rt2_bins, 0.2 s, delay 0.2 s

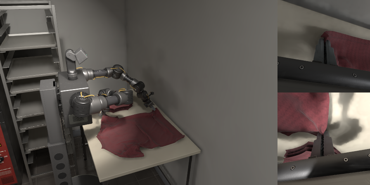R 284 237 60, 13 48 -87, -97 24 -1, 3. L 743 189 49, 58 1 -82, 9 -100 4, 3. Base. Camera -16 -1478 1079, 31 85 -43, 94 -34 1

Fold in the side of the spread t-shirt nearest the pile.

0 128 128 127 128 128 128 242 128 128 128 128 128 128 243 128 128 128
